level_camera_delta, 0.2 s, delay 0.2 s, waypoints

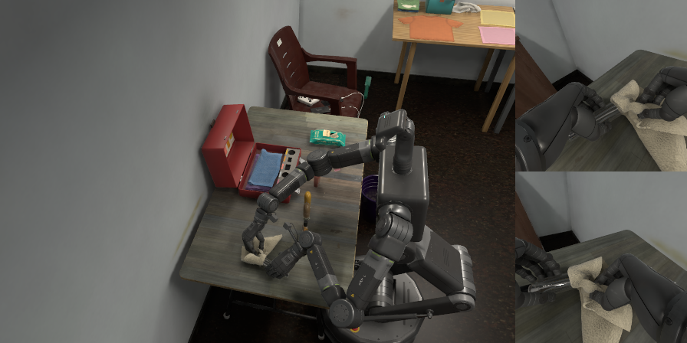R -66 1506 1021, 17 90 -40, -92 0 -40, 8, tips 20 27 125, 22 51 126, 4 47 125, -12 46 121, -28 49 110. L -1 1500 953, -38 86 33, 66 0 75, 28, tips 16 -25 124, 20 -69 125, 4 -66 125, -13 -62 122, -28 -64 109. Base. Camera 2257, -3 71 71, 100 4 0

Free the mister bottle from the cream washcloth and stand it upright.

R502506498501500500492t501548476i496472485m502487492r500501501l500500500 L504500496500501499486t501458481i499525491m500514494r501507498l500499500 B500500500
